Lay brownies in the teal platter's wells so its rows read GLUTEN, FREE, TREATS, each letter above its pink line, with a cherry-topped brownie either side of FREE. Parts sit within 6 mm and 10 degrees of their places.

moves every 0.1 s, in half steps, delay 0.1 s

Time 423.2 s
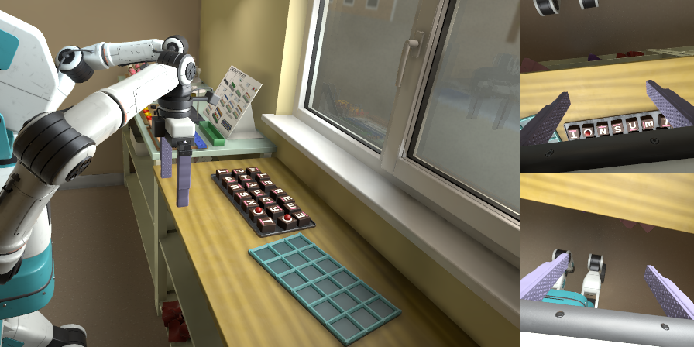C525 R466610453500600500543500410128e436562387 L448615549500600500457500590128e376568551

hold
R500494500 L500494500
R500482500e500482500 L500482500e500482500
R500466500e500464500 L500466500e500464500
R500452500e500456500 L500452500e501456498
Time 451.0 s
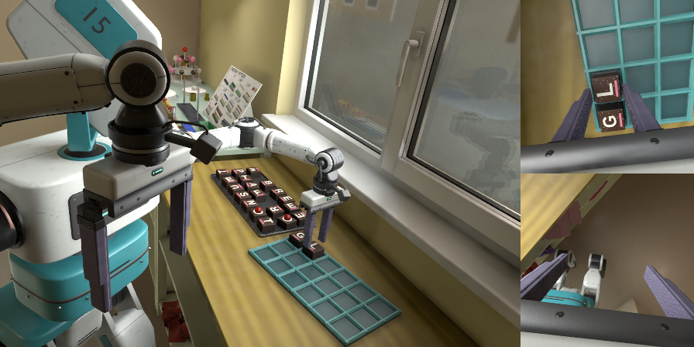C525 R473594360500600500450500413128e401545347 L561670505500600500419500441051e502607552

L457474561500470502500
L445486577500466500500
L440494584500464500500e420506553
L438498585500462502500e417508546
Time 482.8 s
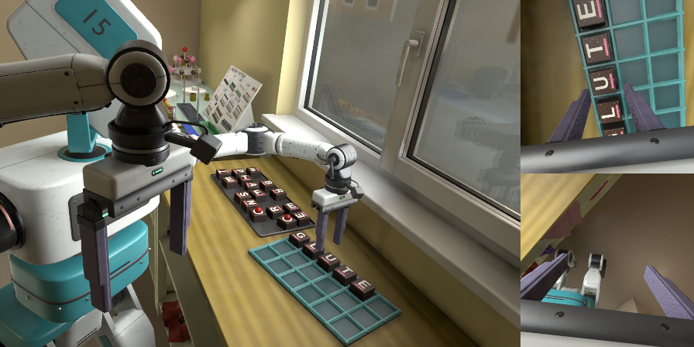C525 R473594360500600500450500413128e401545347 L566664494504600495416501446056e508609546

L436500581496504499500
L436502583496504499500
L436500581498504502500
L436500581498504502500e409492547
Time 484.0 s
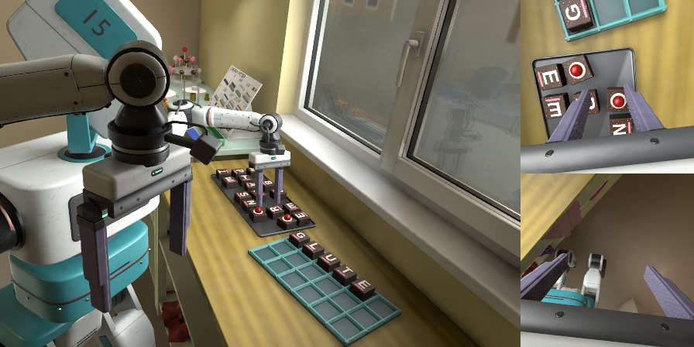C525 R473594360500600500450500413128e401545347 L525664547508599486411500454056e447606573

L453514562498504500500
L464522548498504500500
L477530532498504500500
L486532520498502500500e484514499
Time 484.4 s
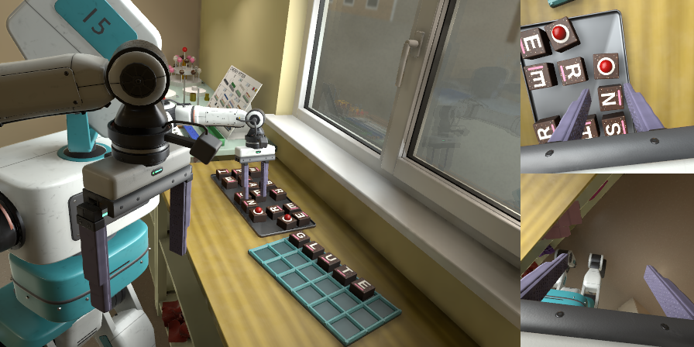C525 R473594360500600500450500413128e401545347 L514668560508598483410500457056e434607572

L492528509e493516496
L497522504500500500500
L500516500
L500510500
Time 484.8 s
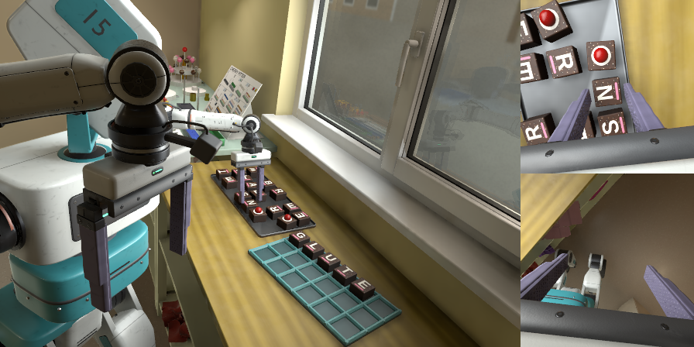C525 R473593360500600500450500413128e401545347 L512674563508598482409500458056e432609571

L500504500
hold
hold
L502508500
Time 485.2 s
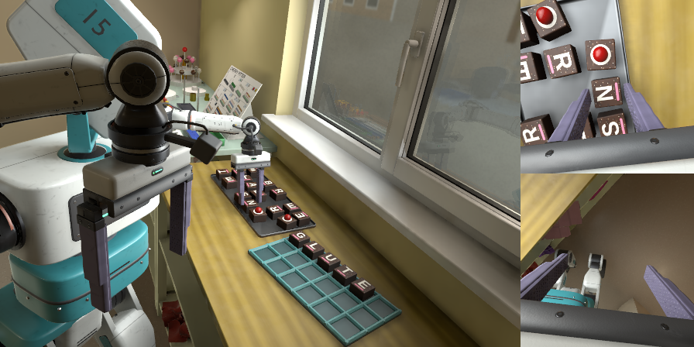C525 R473594360500600500450500413128e401545347 L512675563508598482409500458056e432609571

L502514500500502498493
L500514500
L498510500
hold
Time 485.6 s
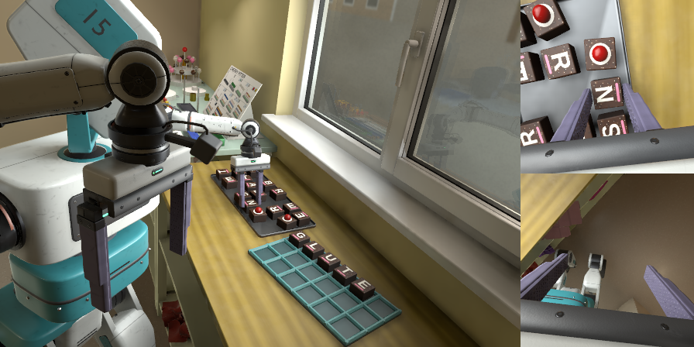C525 R473593360500600500450500413128e401545347 L512678563509598482409501459049e431610571

hold
hold
hold
hold
L500500500500500500497
L500500500500500500496
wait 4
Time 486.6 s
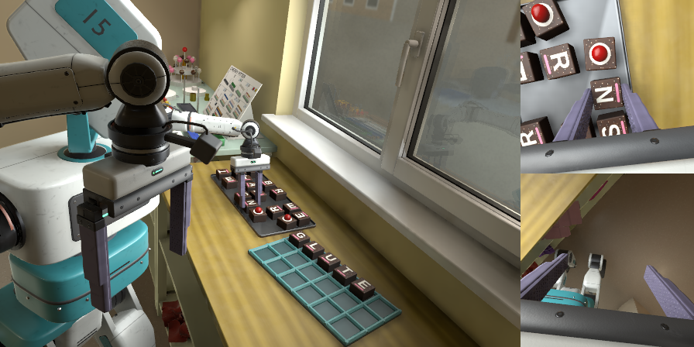C525 R473594360500600500450500413128e401545347 L512678563509598482409501459046e431610571

hold
hold
L500490500500500502500
L500478500
L500462500
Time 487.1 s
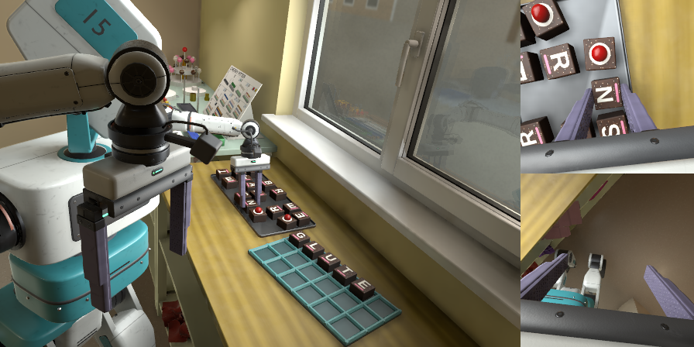C525 R473594360500600500450500413128e401545347 L512677563508598482409500459045e432610571

L500452500
L506452491
L517460479e520498504
L530474461500498500500
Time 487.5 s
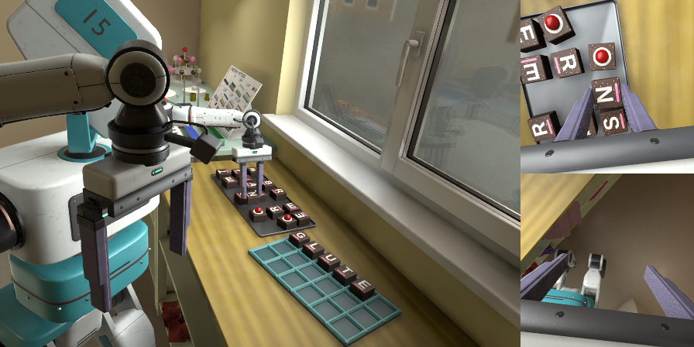C525 R473593360500600500450500413128e401545347 L513668562508598482409500458045e432607571

L544484444500496500500
L554492427500496500500
L562498419498496500500e575498505
L564500417498496500500e579500502
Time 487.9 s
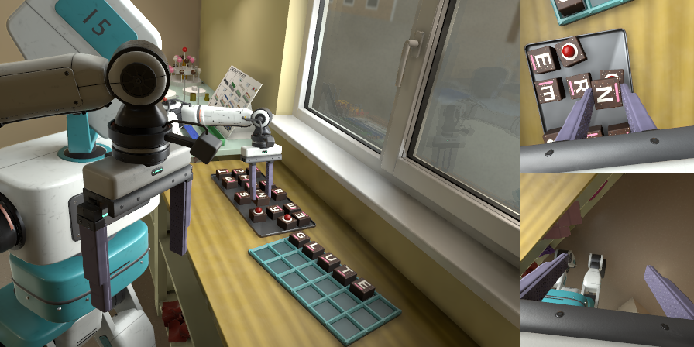C525 R473593360500600500450500413128e401545347 L522664551508598482410500456045e442606573

L564500415500496500500e586502497
L564500415500496500500
L566498416498496498500
L566498418498496498500
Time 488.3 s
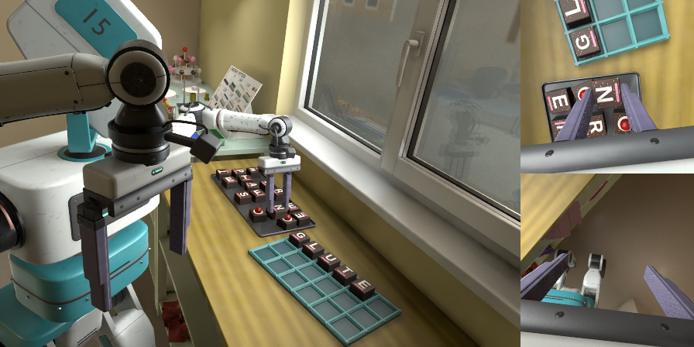C525 R473593360500600500450500413128e401545347 L536664533508598482411499454045e461606572

L564500417500496500500
L564500415500496500500
L564500415500496498500
L564498417500496498500
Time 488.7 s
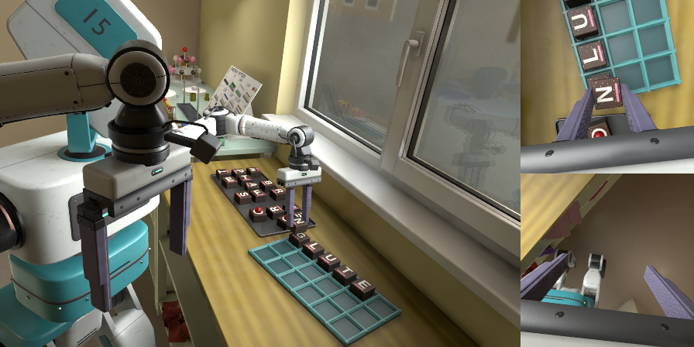C525 R473594360500600500450500413128e401545347 L550664514509598483413499451045e481606566

L566498418498496498500
L566500418498496498500
L564500417500496498500
L564498415500496500500e572500429
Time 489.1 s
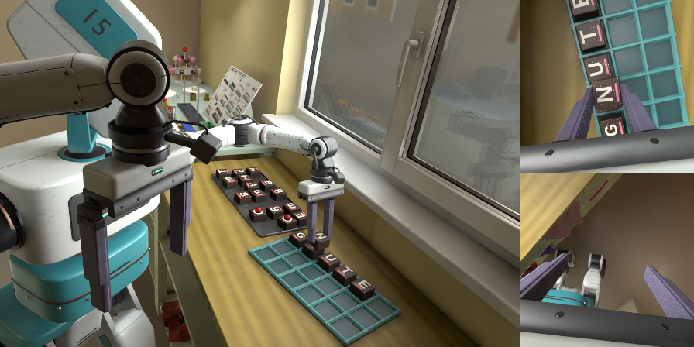C525 R473593360500600500450500413128e401545347 L564664496510598483414499448045e500608554

L564498415e567496422
L566498416500496498500e560496418
L566500418
L566500418498496498500
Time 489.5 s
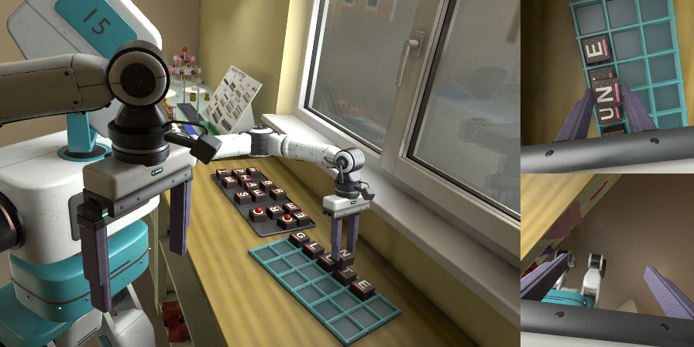C525 R473594360500600500450500413128e401545347 L578664477509598483416499446045e515608537

L564504419498496498500
L560510425500496498500
L552516435500496498500
L541518449
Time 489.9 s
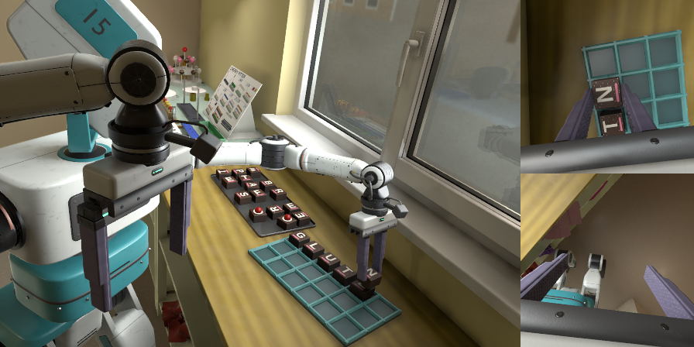C525 R473593360500600500450500413128e401545347 L592665460510598483418499444045e524608514

L532516466501496496500
L520512482
L510508492
hold
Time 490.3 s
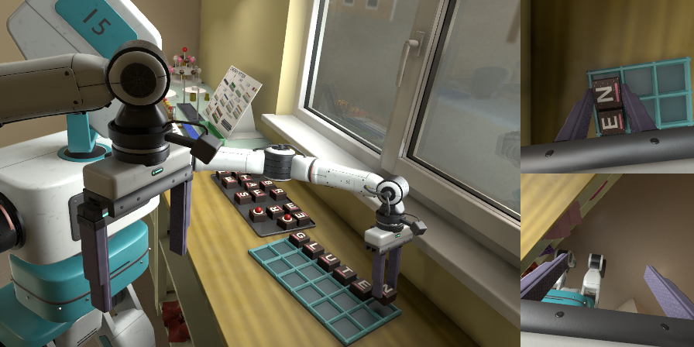C525 R473594360500600500450500413128e401545347 L599668451511598484419500442045e526608500

hold
L500500500
hold
L500502500
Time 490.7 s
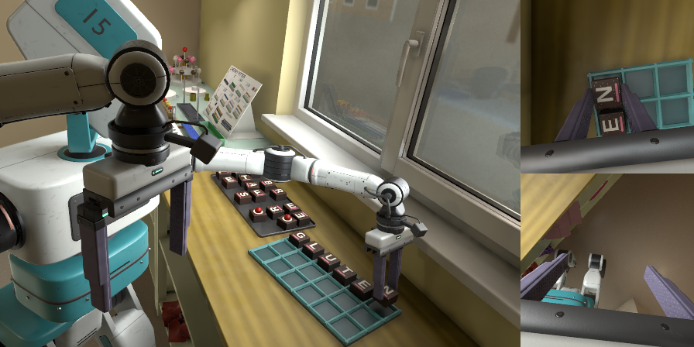C525 R473594360500600500450500413128e401545347 L599669451512598484419500441045e527609500

L500510500
L500520500
L500530500
L500534500
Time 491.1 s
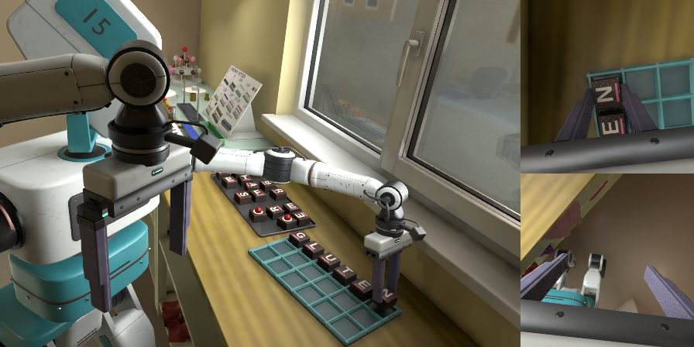C525 R473594360500600500450500413128e401545347 L599673451512598484419500441045e526610500

L498528500
L500516500498500500506
hold
hold
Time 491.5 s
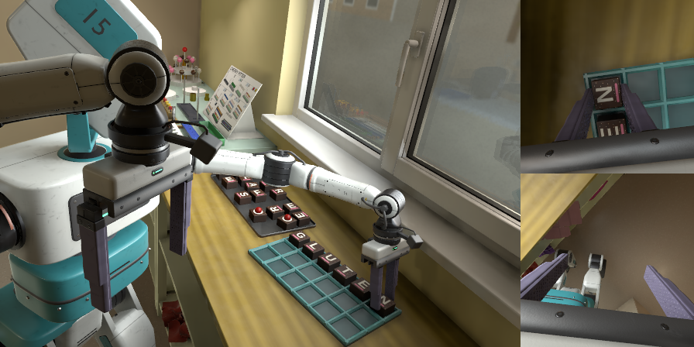C525 R473593360500600500450500413128e401545347 L599677451512598483419500442045e526612501

L500502500
hold
hold
L500492500
L500480500
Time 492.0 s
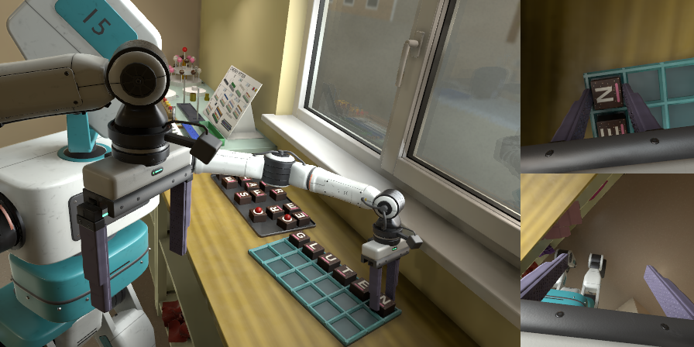C525 R473594360500600500450500413128e401545347 L599677451512598483419500442051e526613501

L497464504
L494454507502498500505
L484456519502492502500
L470464535502484502500
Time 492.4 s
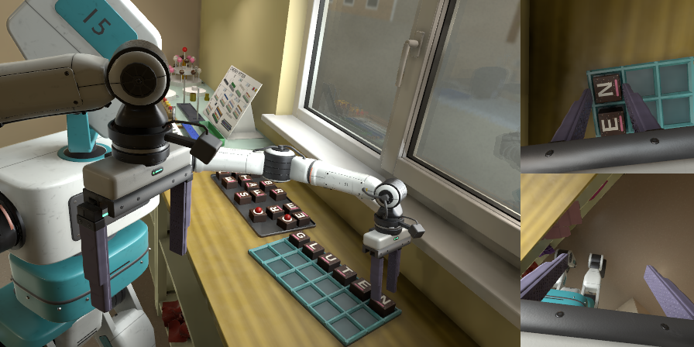C525 R473593360500600500450500413128e401545347 L598669452512598484420500440051e526609502

L456476556504478503500
L445486568504474503500
L440494575503472505500
L437498579501472504500
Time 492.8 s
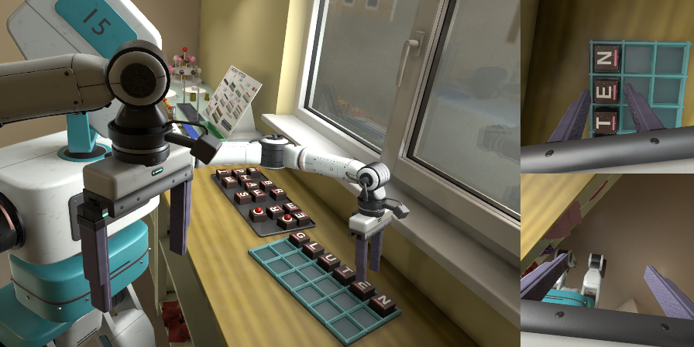C525 R473594360500600500450500413128e401545347 L588664464513598488431501427056e523608518

L434502580503472507500
L434502580503472507500
L435502579503472507500
L434502580503472507500
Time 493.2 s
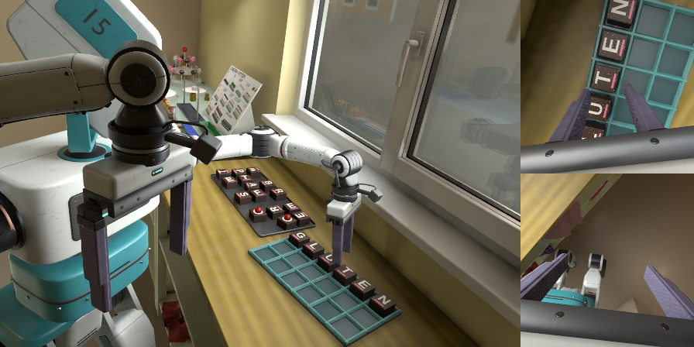C525 R473594360500600500450500413128e401545347 L574664482513599493448500414056e514608537

L435500579501474506500
L435500579501474506500
L435500579503472507500
L437502579503472507500
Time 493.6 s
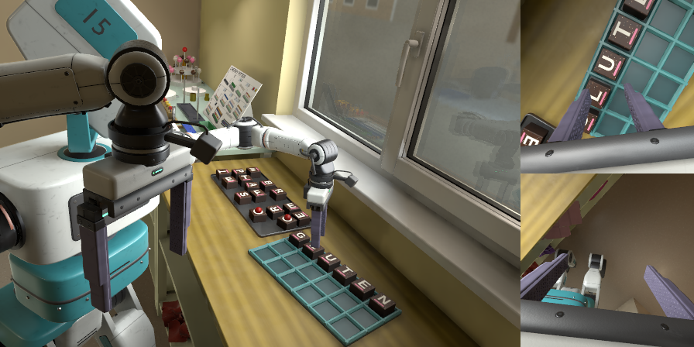C525 R473594360500600500450500413128e401545347 L560664499510599496467500406056e502608553

L437502579501472504500
L434500580501472504500
L435500579501472506500e424500544
L437500579501474506500e421504537
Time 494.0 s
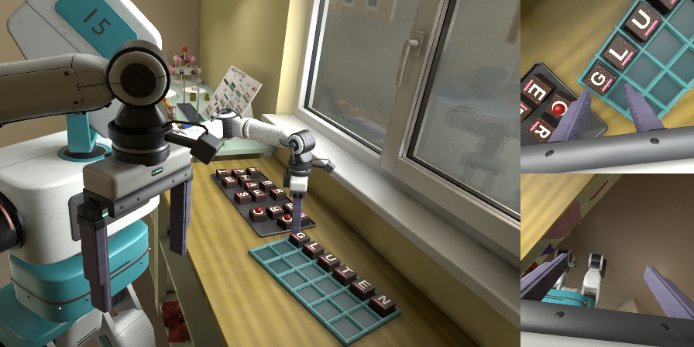C525 R473594360500600500450500413128e401545347 L546664517508600499488500401056e485606564

L437500579501474506500
L437502579501472506500
L437508577501472506500
L440512573499472506500e420500514
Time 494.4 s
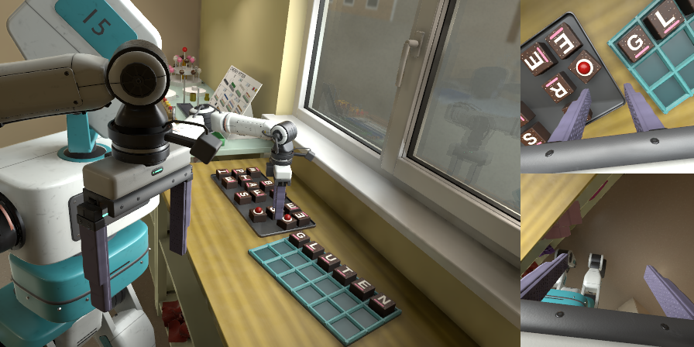C525 R473593360500600500450500413128e401545347 L532665534504600500509500400056e467606571

L448518565499472506500e431504508
L457524552499474504500e446504503
L470526539501478504500
L480522527501484504500
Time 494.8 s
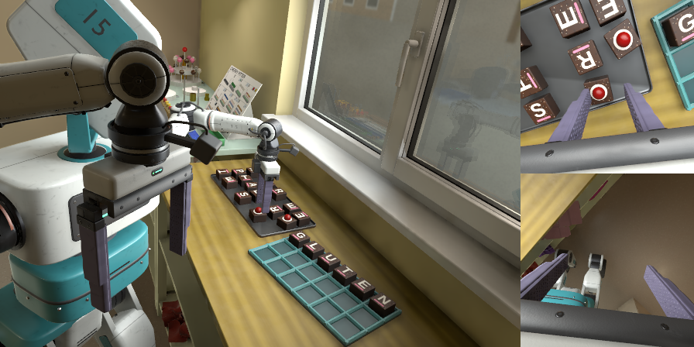C525 R473593360500600500450500413128e401545347 L521669547501600499528499404056e451607573

L489516514500490502500
L497508505
L500504500
hold
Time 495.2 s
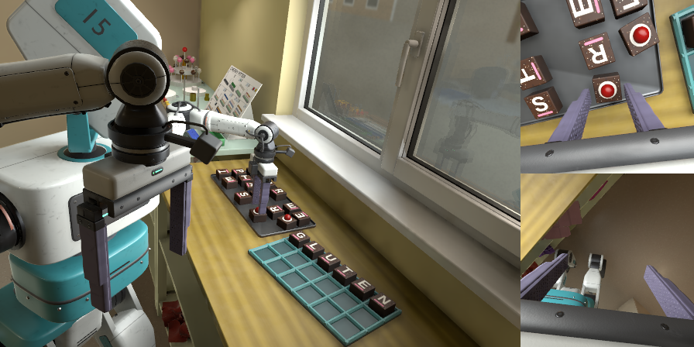C525 R473593360500600500450500413128e401545347 L519672549500600499535499406056e448607573

hold
hold
L500508500502500500500
L500516500
L500516500
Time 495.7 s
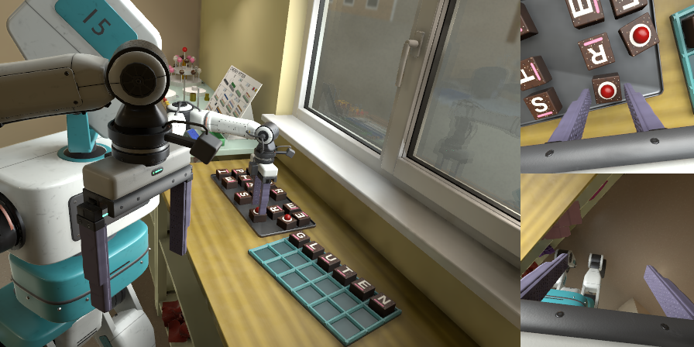C525 R473593360500600500450500413128e401545347 L519673549500600500534500406056e448606573

L502512500
hold
L500502500
hold
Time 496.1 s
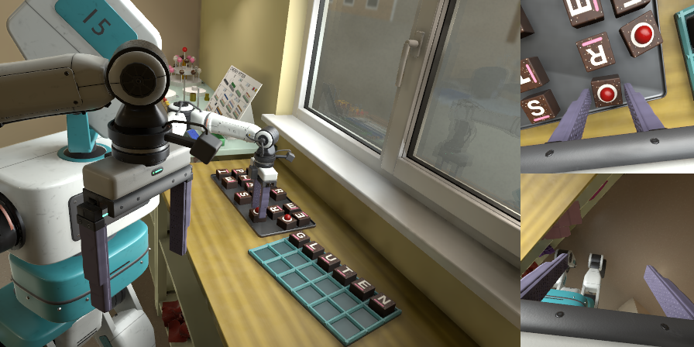C525 R473594360500600500450500413128e401545347 L519675549500600500534500406056e448606573

hold
L500506500
L500512500500498500492
L500512500
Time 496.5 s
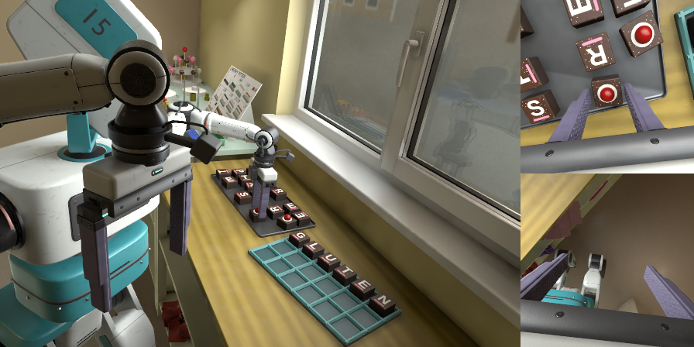C525 R473594360500600500450500413128e401545347 L519676549500600500534500406056e448606573

L500510498
hold
L500502500
hold
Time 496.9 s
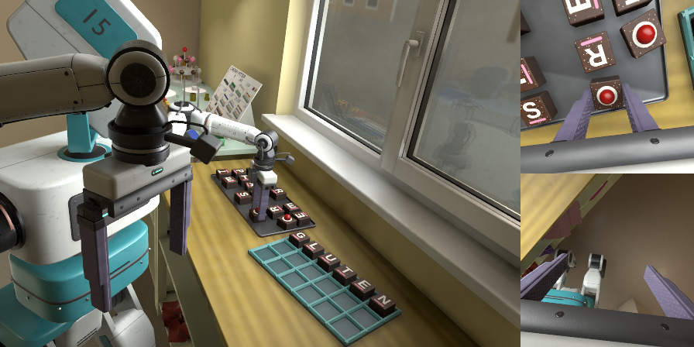C525 R473594360500600500450500413128e401545347 L519678549500600500535500406048e448606573

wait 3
L500500500500500500497
hold
L500500500500500500496
hold
hold
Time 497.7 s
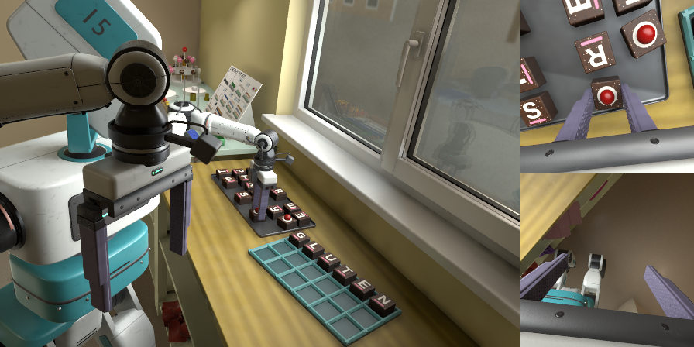C525 R473594360500600500450500413128e401545347 L519678549500600500535500406045e448606573

hold
L500492500
L500482500498500500500
L500470500
L502462498
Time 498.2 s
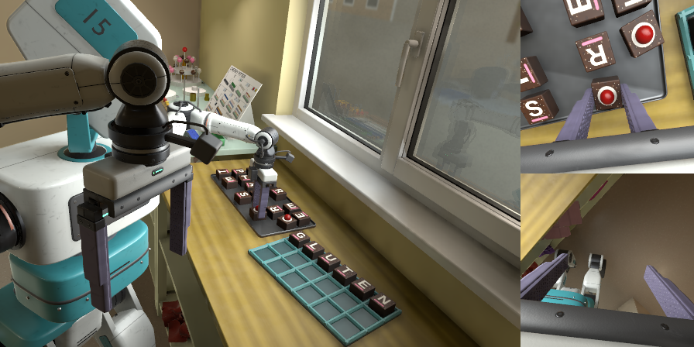C525 R473594360500600500450500413128e401545347 L519676549500600499535499406044e448606573

L504462491e510506500
L508468479500496500500
L519478459500492500500
L527488438500490500500
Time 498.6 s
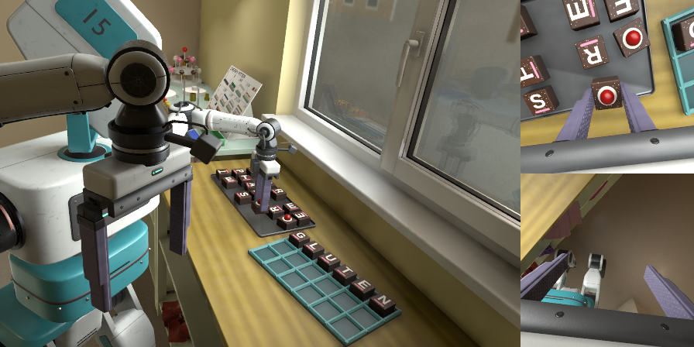C525 R473593360500600500450500413128e401545347 L521668546500600499537499407044e450607573

L536496422500488500500
L540498414500486500500
L541500410500486500500
L538500412500486500500
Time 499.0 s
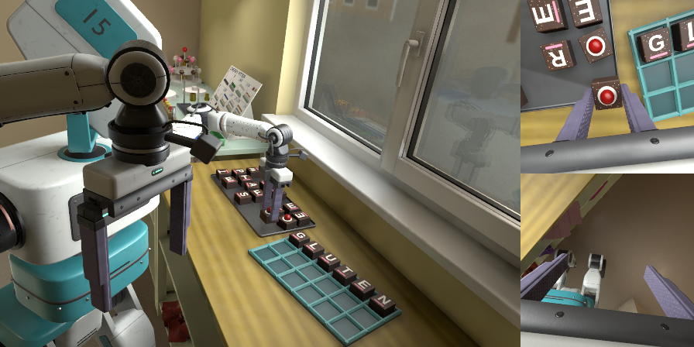C525 R473594360500600500450500413128e401545347 L529667529500600500546500411044e464606572

L537502420500486500500
L533504429498486500500
L526506444498488498500
L518508461500490498500
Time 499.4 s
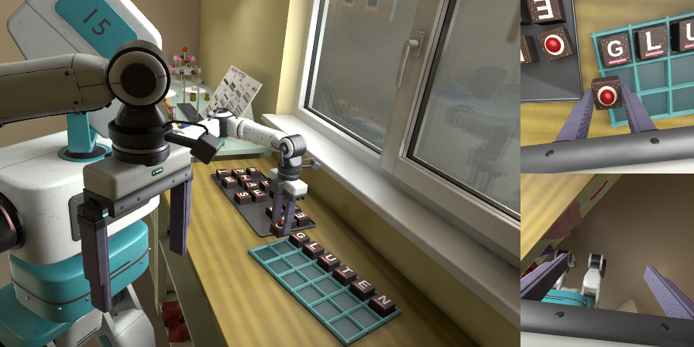C525 R473594360500600500450500413128e401545347 L536668512500600500555500416044e482606566

L511506478
L504504489498498500500
hold
L500500500
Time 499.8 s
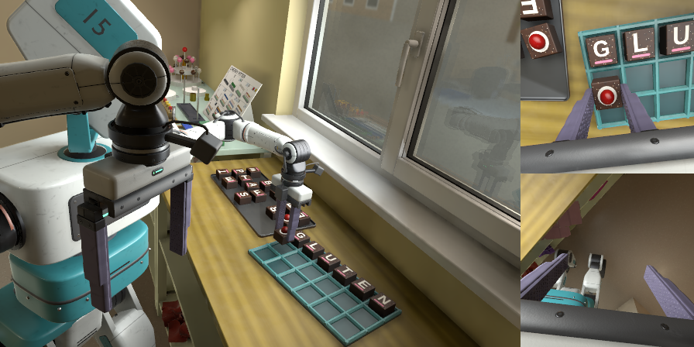C525 R473594360500600500450500413128e401545347 L538669507501600500558499419044e487607563

hold
hold
L500512500
L500524500502500500500
L500532500
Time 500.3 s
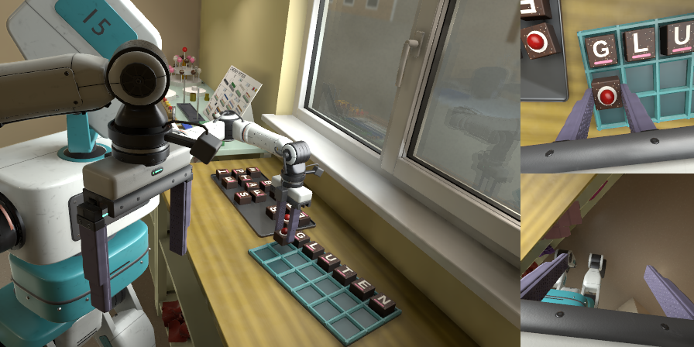C525 R473594360500600500450500413128e401545347 L538671508500600500558500419044e487607563

L500534500
L500526500
L500516500500498500507
hold
